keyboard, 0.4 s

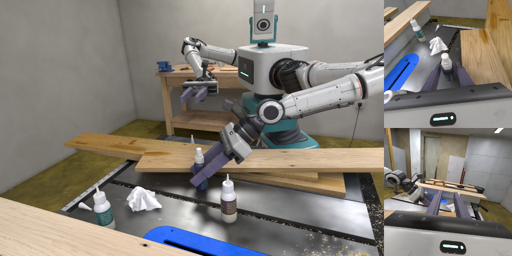R -23 210 778, -26 0 -97, -97 0 26, 36. L -19 374 591, -76 64 -2, -3 0 100, 49. Camera 424, -3 37 93, 100 8 0

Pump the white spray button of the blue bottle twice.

L> a2 f1 s1
